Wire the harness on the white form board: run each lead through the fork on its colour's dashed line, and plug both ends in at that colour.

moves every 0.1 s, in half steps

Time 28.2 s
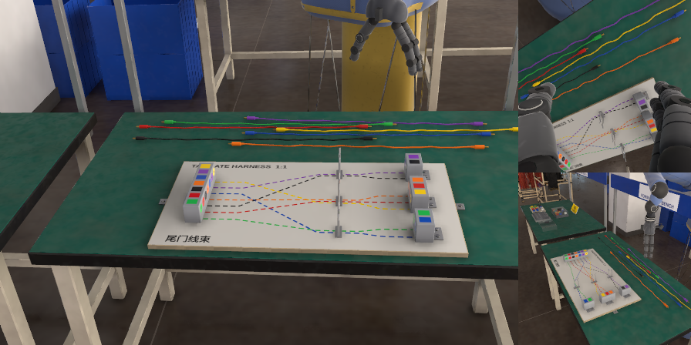C532 R577659637500600500578500438152t500408677i515590678m485590678e496549706

R500498502
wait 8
Rt500501500i500499500m500499500
R495500503500494500500t500509500i500491500m500491500e497490505
R485504506500488500500t500512500i500488500m500488500e494480510
R471508509500478500500t500511500i500489500m500489500e487472515
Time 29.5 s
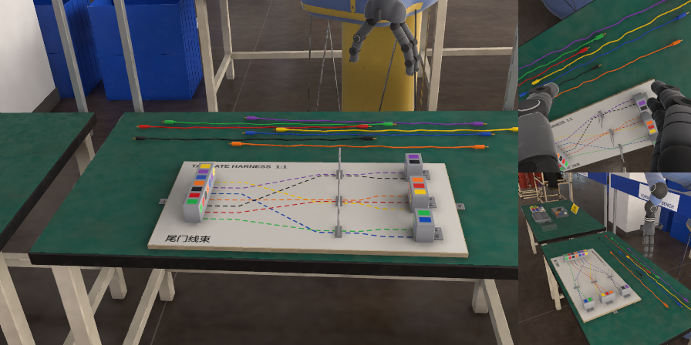C532 R576660637500600500581500442143t500416677i515582679m485582679e496546707

R461510509500470500500t500509499i500490499m500490499e479478515
R455512511500466500500t500507500i500489500m500489500e471486515
R453516509500464500500t500506500i500489500m500489500
R453516509500464500500t500506500i500489500m500489500
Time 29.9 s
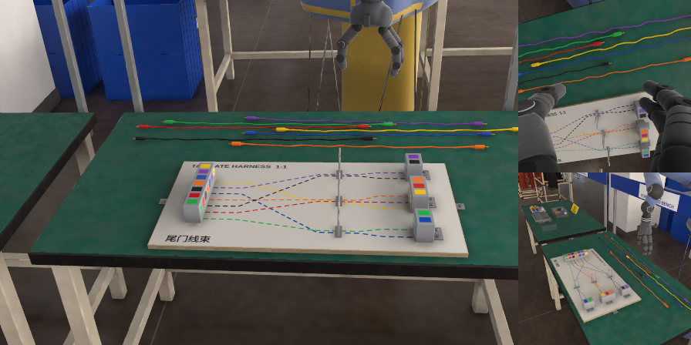C532 R568663639500600500592500461123t500425677i515571678m485571678e490542710

R453514511500464500500t500507500i500489500m500489500e458510512
R455514511500464500500t500507500i500489500m500489500e459514510
R455514511500464500500t500508500i500489500m500489500e466504512
R455514511500464500500t500508500i500488500m500488500e470496513
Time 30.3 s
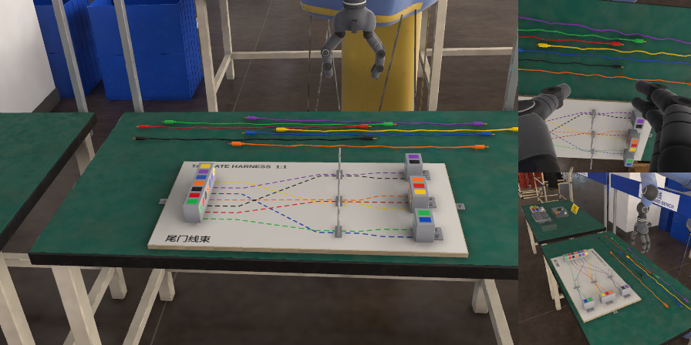C532 R556667641500600500600500491100t500434677i515556678m485556678e482543713

R455516511500464500500t500509499i500488497m500488497e473494515
R455516509500464500500t500509500i500488492m500488492
R455516509500466500500t500509500i500488486m500488486
R455514509498466500500t500509500i500488485m500488485
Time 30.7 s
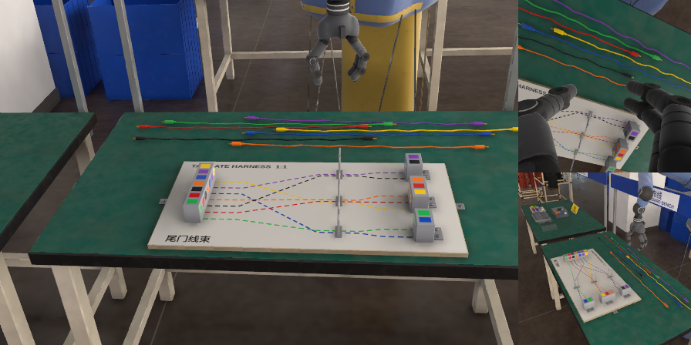C532 R546671643501600500598499519073t500444677i515541671m485541671e476541717

R455514511499464502500t500511495i500489489m500489489
R455514511500464500500t500512490i500490495m500490495
R455516511500464500500t500512485i500491498m500491498
R455516511500464500500t500512486i500494499m500494499e482494512
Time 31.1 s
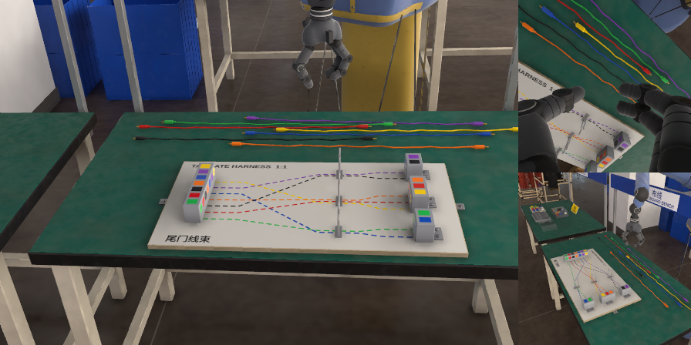C532 R535675645500600500589500545046t500459668i515528660m485528660e470540720

R455516509500464502500t500510491i500495500m500495500e486492511
R457514508500466500500t500508496e484494512
R461512509500468500500t500506499e484496512
R471508507500476500500t500505500
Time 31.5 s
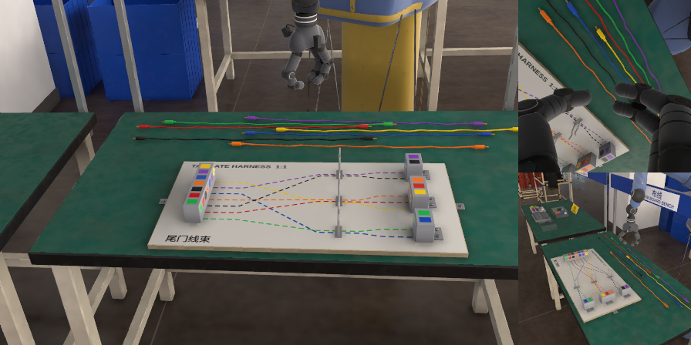C532 R526679647500600500576500565032t500469659i515524660m485524660e467537724

R482506504500484500500t500506500i500499500m500499500
R492502502t500505499i500498499m500498499
Rt500503500i500499500m500499500
Rt500502499i500497499m500497499
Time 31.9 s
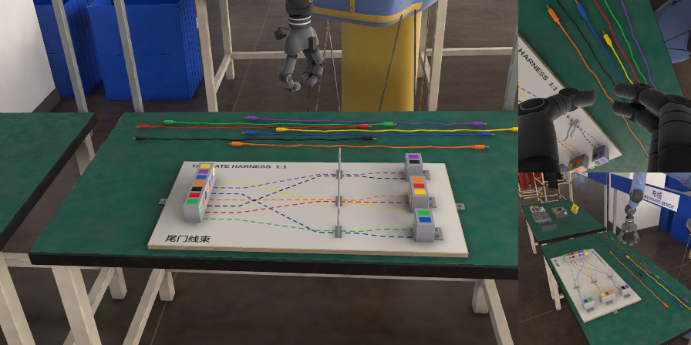C532 R522680648501600500569500572023t500476658i515522660m485522660e466537725

Rt500500501i500501500m500501500
Ri500501500m500501500
hold
R504496501
R506496501
hold
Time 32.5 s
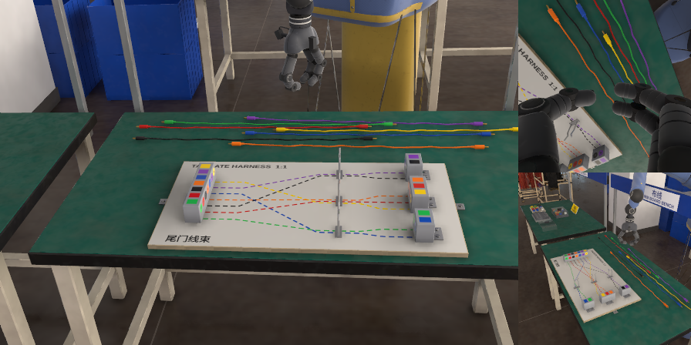C532 R522680648500600500569500572024t500476659i515523660m485523660e466537724

hold
hold
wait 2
Re503502493
Re502500491
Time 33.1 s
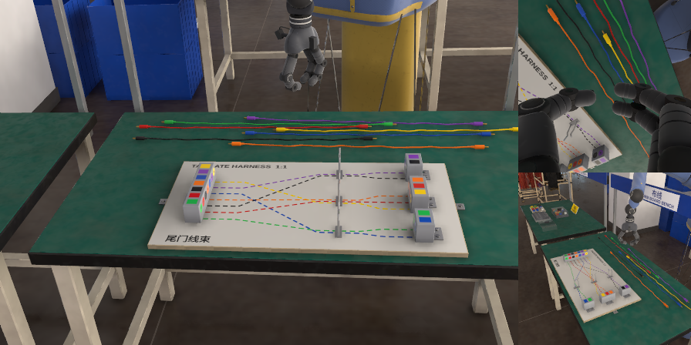C532 R523680647500600500569500572024t500476659i515523660m485523660e466537724

Re500500492
R502500501e500500490
Re500498490
Re501496487
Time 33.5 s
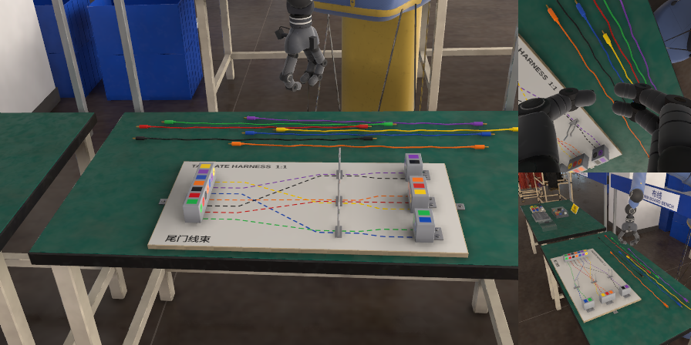C532 R523680648500600500569500572024t500476659i515523660m485523660e466535723

Re501498487
R502500500e499496488
Re501496485
Re501492485
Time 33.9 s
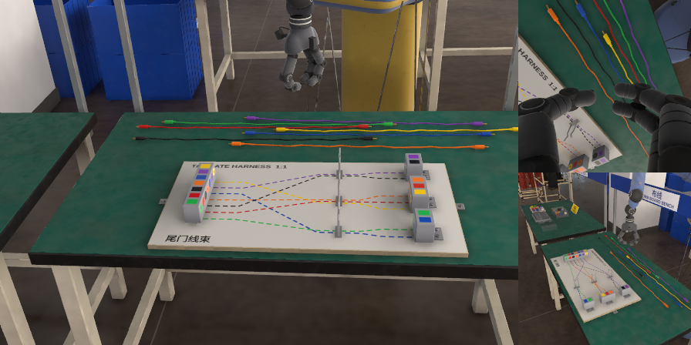C532 R522680647500600500569500572024t500476659i515523660m485523660e466533721

Re501494485
Re501494485
Re501494485
Re501494485
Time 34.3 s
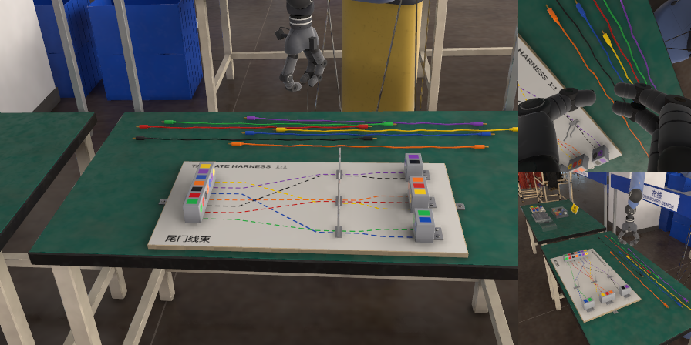C532 R523680647500600500569500572024t500476659i515523660m485523660e466530718

Re501494487
Re501494487
Re501494487
Re501494487
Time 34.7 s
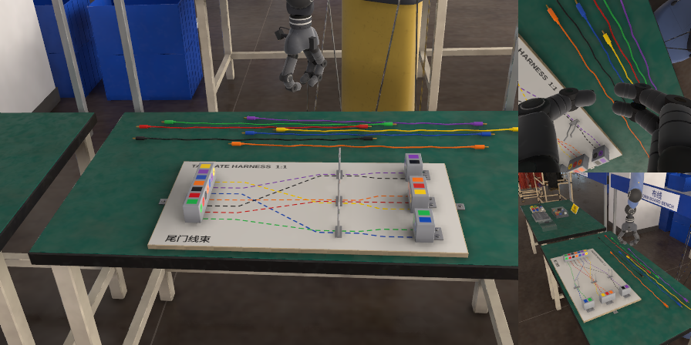C532 R522680647500600500569500572024t500476659i515523660m485523660e467527715

Re501494487
R505498503e503494487
Re504492489
Re504496489
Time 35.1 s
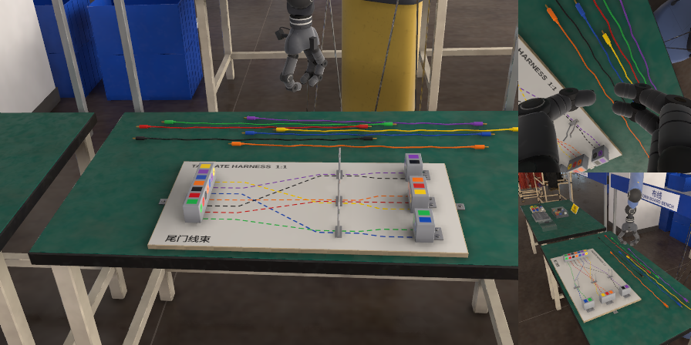C532 R523680648500600500569500572024t500476659i515523660m485523660e467525713

Re504496489
Re504494489
Re504494491
Re504496491
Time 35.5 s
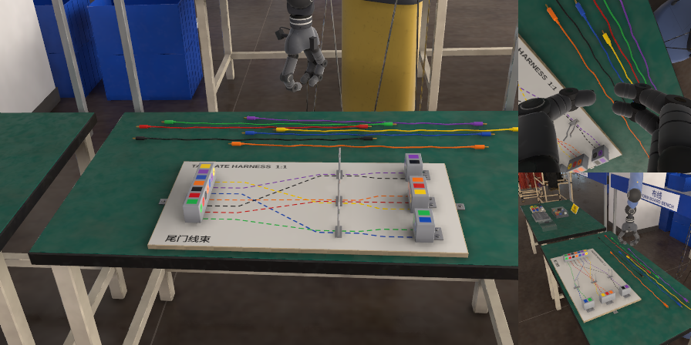C532 R523680647500600500569500572024t500476659i515523660m485523660e468522711

Re503498493
R502496501e503496493
hold
Re503500495
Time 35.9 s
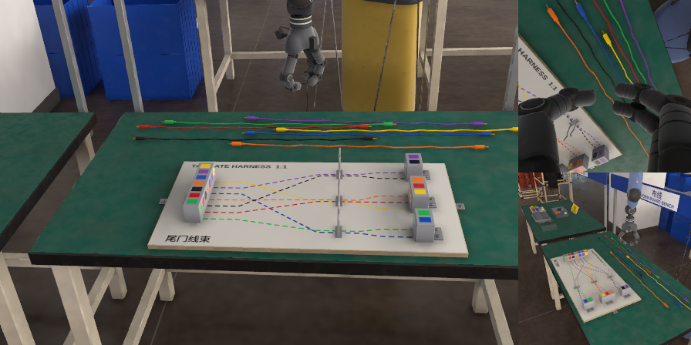C532 R523680648500600500569500572024t500476659i515523660m485523660e468521710

R502498501
Re503498497
R502496501e503502497
Re501502498
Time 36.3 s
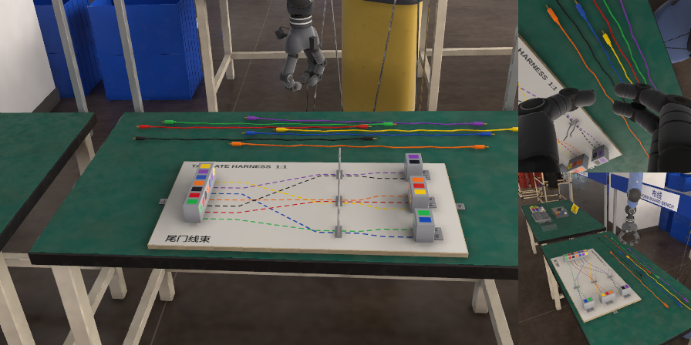C532 R523680648500600500569500572024t500476659i515523660m485523660e469520709

hold
hold
R502498501
hold
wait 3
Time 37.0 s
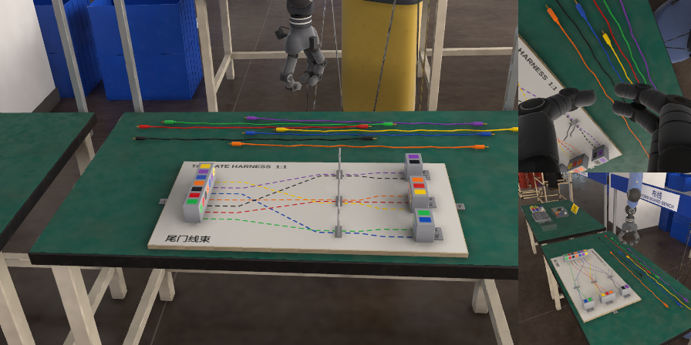C532 R523680648500600500569500572024t500476659i515523660m485523660e469520709

R500498502 B500499501
R499498502 B500499502
R499498502 B501499503
R499496502500502502500 B501498504
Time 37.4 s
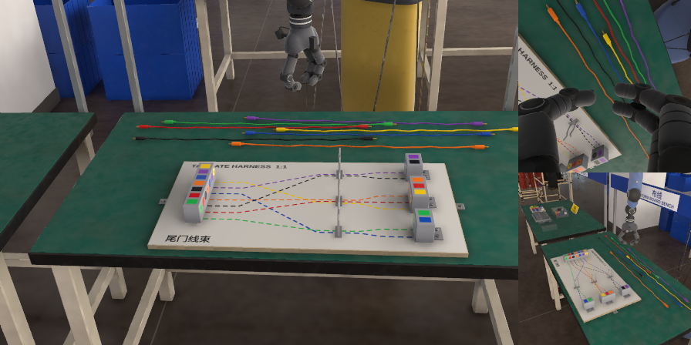C532 R522680648500600500569500573024t500476659i515523660m485523660e468520709

R497498503 B501497505
R497498503500502500500 B501497505
R495496505 B501497505
R495496505500502500500 B501497506
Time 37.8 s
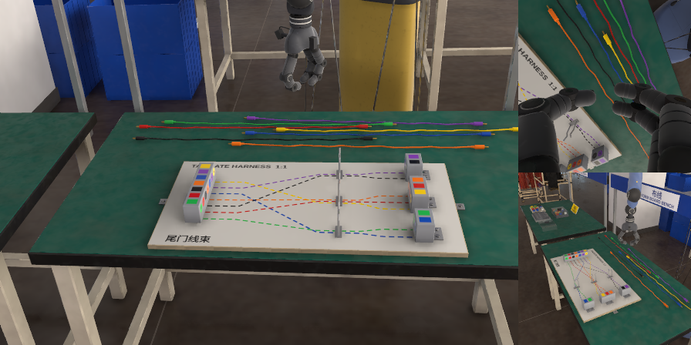C532 R522680648500600500569500573024t500476659i515523660m485523660e468520708

R493498506500504500500 B501497507
R493498506500504500500 B501496508
R491498506500504500500 B502496509
R491498506500504500500 B502495509
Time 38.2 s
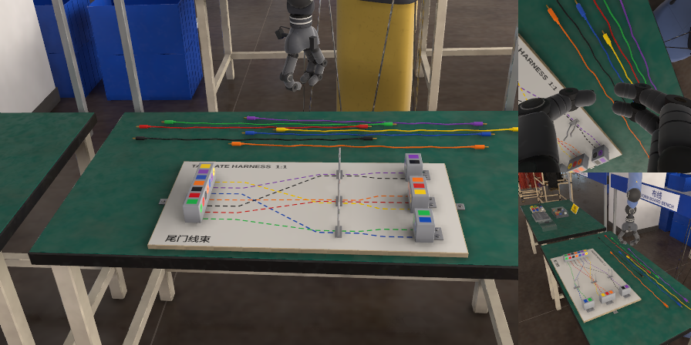C532 R522680647500600500569500572024t500476659i515523660m485523660e466520707

R491498506500504500500 B502495510
R489498508500504500500 B502495511
R489498508500504502500 B502494511
R489498508500504502500 B502494512
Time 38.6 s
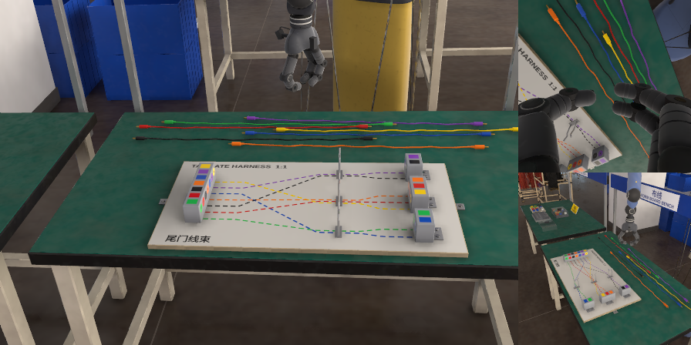C532 R523680647500600500569500573024t500476659i515523660m485523660e465520705

R487496508500506500500 B502494512
R485496508500506500500 B502493513
R485498508500504500500 B502493514
R485498510500506500500 B503493514
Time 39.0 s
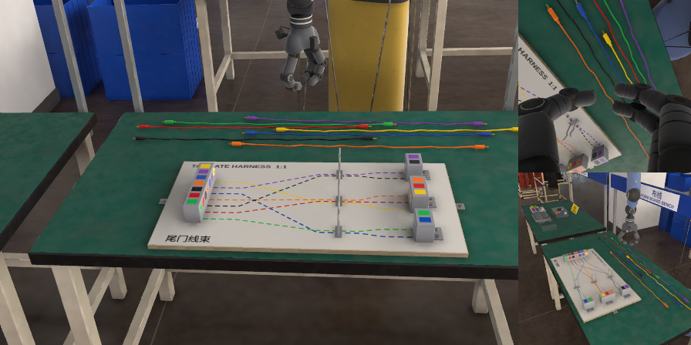C532 R523680647500600500569500573024t500476659i515523660m485523660e463520703

R483498510500506500500 B503492515
R483498510500506500500 B503492516
R483498512500506500500 B503492516
R483498511500506502500e490498505 B503492516
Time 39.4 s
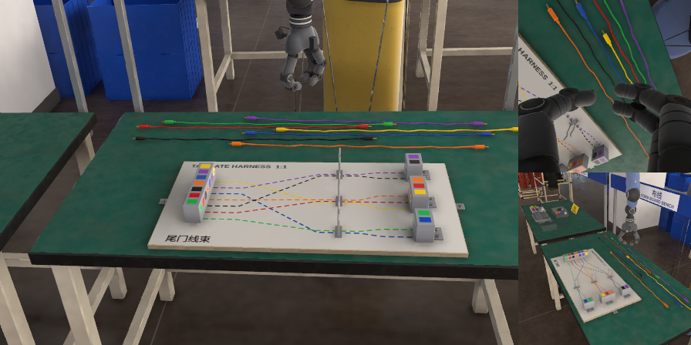C532 R522680647500600500569500573024t500476659i515523660m485523660e460520700

R483498511500508502500 B503491517
R483498511500508500500 B503491518
R480498511500508500500 B503491518
R480498511500506500500 B503490519
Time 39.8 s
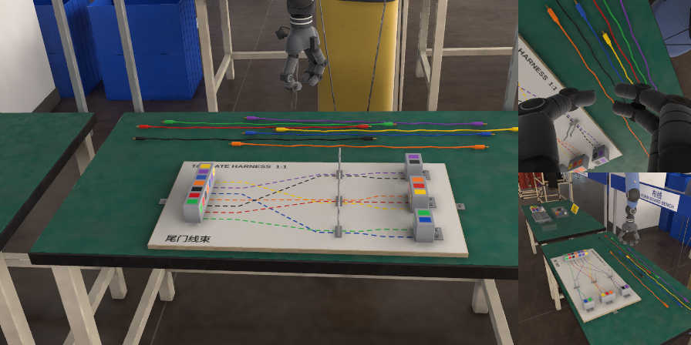C532 R523680647500600500569500572024t500476659i515523660m485523660e458520696

R478496512500506500500 B504490519
R478496514500508500500 B504490520
R480498512500508500500 B504490520
R478498513500508502500 B504490521
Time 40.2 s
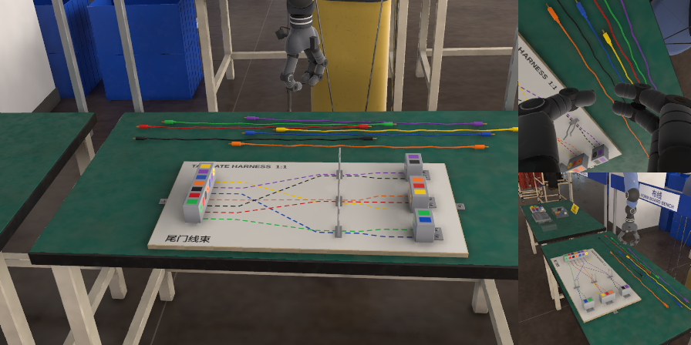C532 R523680647500600500569500573024t500476659i515523660m485523660e455520692

R477498515500508502500e482502507 B504489521
R477498513500510500500e479498509 B504489521
R475498514500510500500 B504489521
R474498516500508500500 B504489522
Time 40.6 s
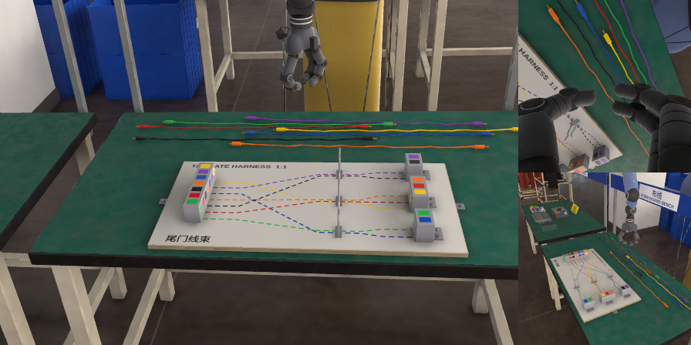C532 R523680647500600500569500572024t500476659i515523660m485523660e453519686

R476496515500508500500 B504488523
R476498513500510500500 B504488523
R476498515500510500500 B504489523
R475498516500508500500 B504489523
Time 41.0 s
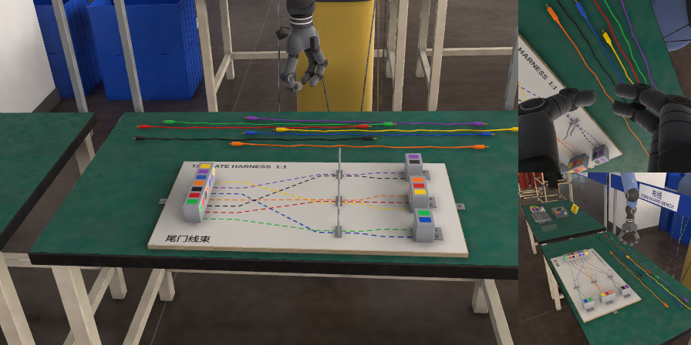C532 R523680647500600500569500572024t500476659i515523660m485523660e451519681

R475496516500508500500 B504488524
R474498515502510500500 B505487524
R472498516502510502500e478500507 B505487524
R472498516500510502500e475498508 B504488524
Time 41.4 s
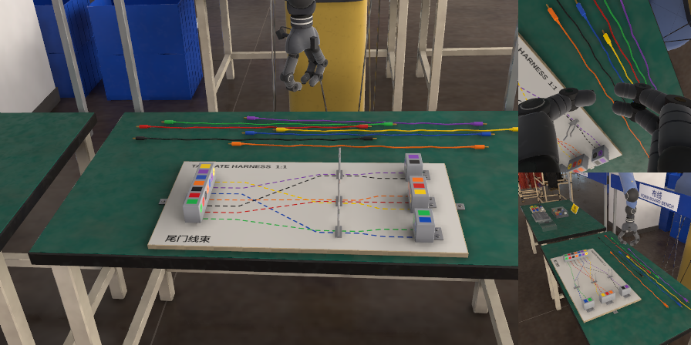C532 R523680647500600500569500572024t500476659i515523660m485523660e449519675

R473498516500510500500e473500509 B504488524
R472498517500510500500 B505488525
R472496517500510500500 B505487525
R472498516500510500500 B505487525
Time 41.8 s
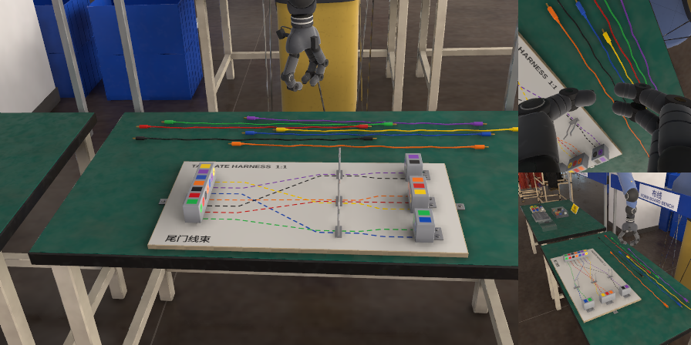C532 R524680647500600500569500572024t500476659i515523660m485523660e447518668

R471498517500510500500 B505487525
R472498518500510500500 B504487525
R472498517499510502500 B504488525
R473498519501508503500 B505488525
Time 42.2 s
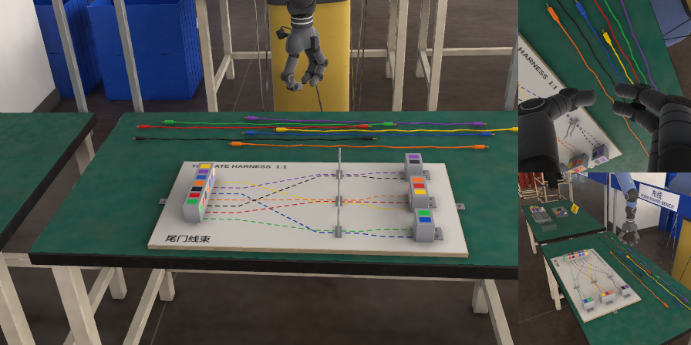C532 R523680647500600499569500573024t500476659i515523660m485523660e446519661

R474498515502510501500e473500508 B505487525
R472498514500510500500 B505487525
R472498517500510500500 B505487525
R470498519500510500500 B504487525
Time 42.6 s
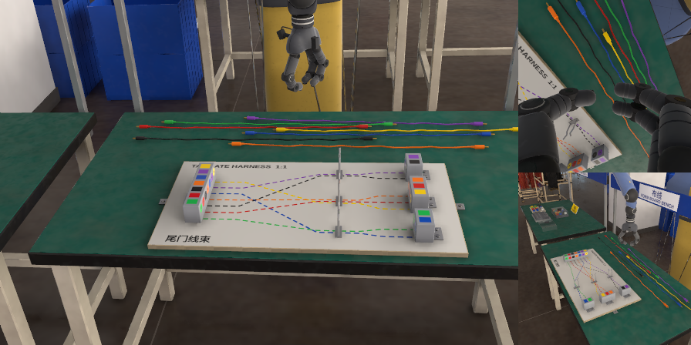C532 R524680647500600500569500573024t500476659i515523660m485523660e446518653

R471498516500510500500 B504487525
R473496519500510500500 B505488525
R474496517500510500500 B505488525
R474498517500510500500e473500507 B505487525
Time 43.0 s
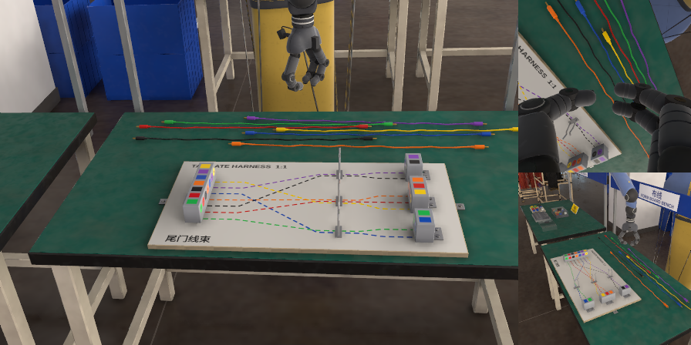C532 R524680647500600500569500573024t500476659i515523660m485523660e445519646

R470498517500510500500 B505487524
R471498515499510502500 B504488524
R473498515499508502500 B504488524
R474496519500508500500 B504488524
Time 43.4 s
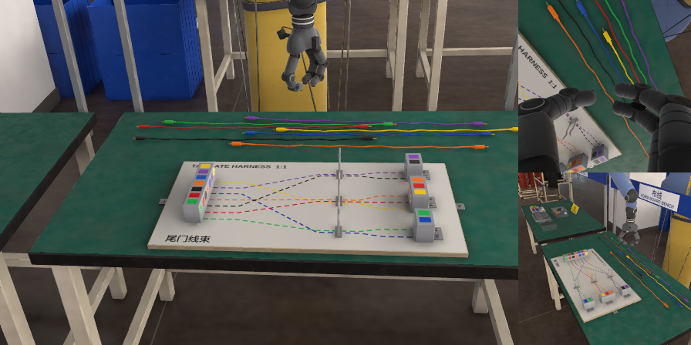C532 R524680647500600499569501573024t500476659i515523660m485523660e446519638

R472496517500510500500 B505488524
R472498516502510501500 B505488524
R473498514502510501500 B504488523
R474498515500508500500 B504488522
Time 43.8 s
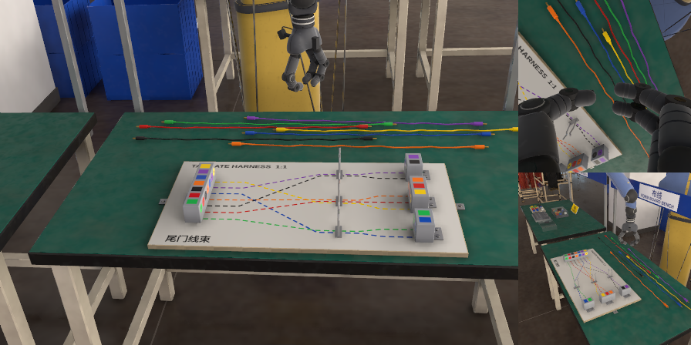C532 R524680647500600500569500573024t500476659i515523660m485523660e447519630

R474496517500508500500e475500505 B504489522
R474498517500510500500 B504489523
R478498515500508500500 B504489522
R478498515500508500500 B504489521
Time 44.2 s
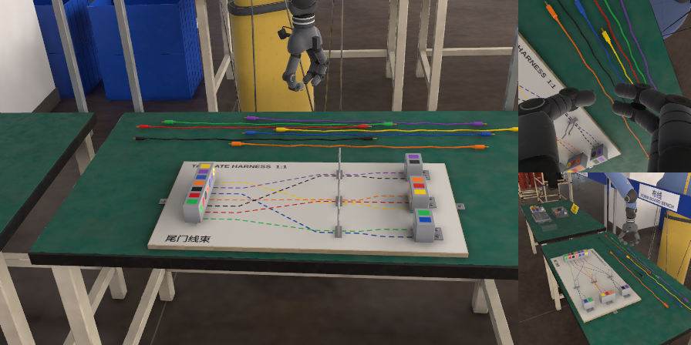C532 R525680647500600500569500573024t500476659i515523660m485523660e449519623

R475498514500508500500 B504489521
R474498514500508500500 B504489521
R477496514499508501500 B504490520
R478496515499508501500 B504490520
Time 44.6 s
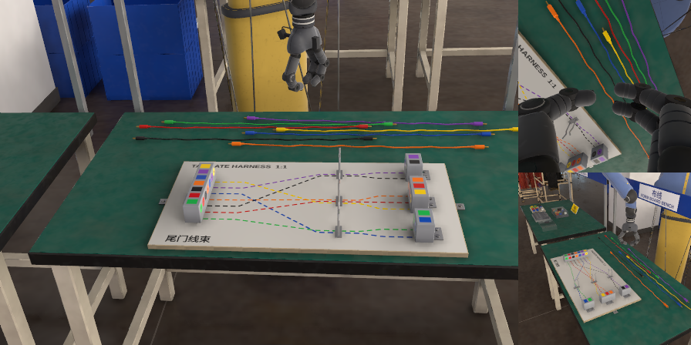C532 R524680647500600500568500573024t500476659i515523660m485523660e451520616

R479496516500508500500 B503490519
R478498514500508500500 B503491519
R477498514500508500500e481502503 B504491519
R480498514501506502500 B503491518
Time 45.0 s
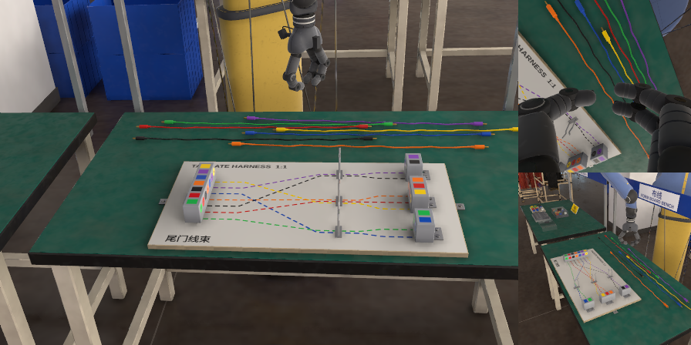C532 R525680647500600500569500573024t500476659i515523660m485523660e454520610

R481498512501506502500 B503491517
R480498513500506500500 B503491516
R481496512500506500500 B503492516
R481496511500506500500 B503492516
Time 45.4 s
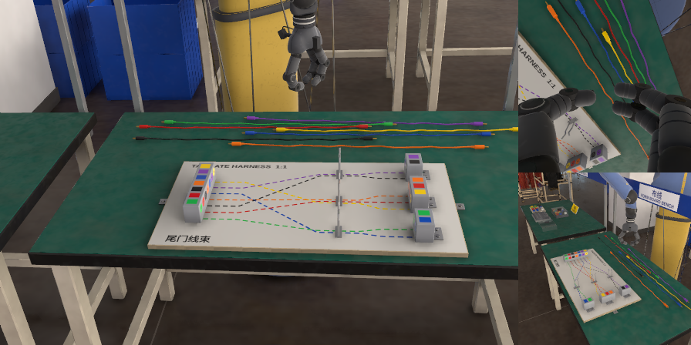C532 R525680647500600500568500573024t500476659i515523660m485523660e457520605

R484498512500506500500 B503492515
R484498511500506500500 B503493515
R483498511498506501500 B502493514
R485498510498506501500 B502493513
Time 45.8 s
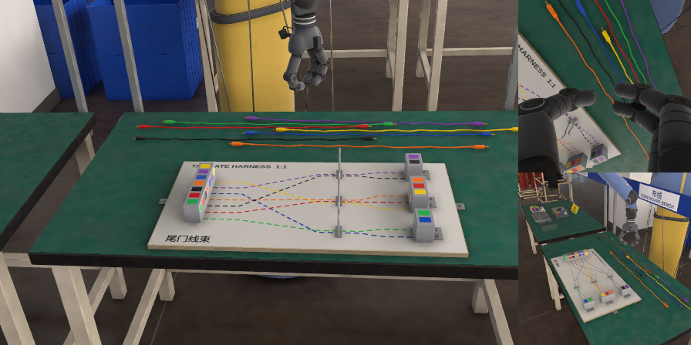C532 R525680647500600500568500573024t500476659i515523660m485523660e460521600

R485498510500506500500 B502493513
R485498510 B502494512
R486498511500504500500 B502494511
R487496510500504500500e487498501 B502495511
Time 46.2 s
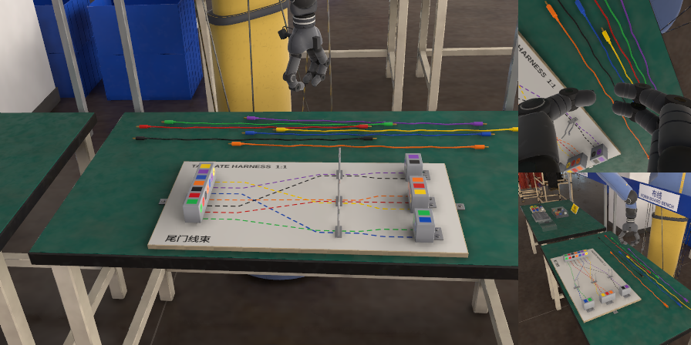C532 R525680647500600500568500573024t500476659i515523660m485523660e461522596

R489496509500504500500 B502495510
R491498508500504500500 B502495509
R491498508500504500500 B502495509
R491498508 B501496508
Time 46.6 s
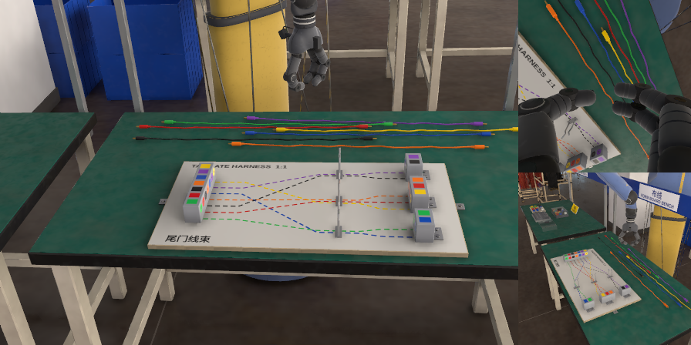C532 R525680647500600500568500573024t500476659i515523660m485523660e464522593

R492498507498502501500 B501497507
R493496508498504501500 B501497507
R495496507 B501497506
R494498506 B501497505
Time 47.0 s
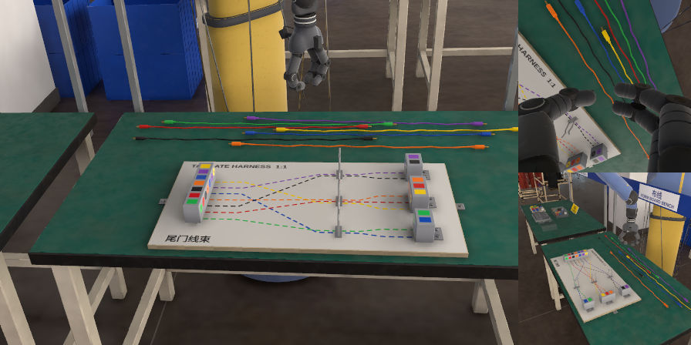C532 R525680647500600499568500573024t500476659i515523660m485523660e467522591

R494498505500502500500 B501498504
R496498505 B501498504
R497498504 B501498503
B500499502
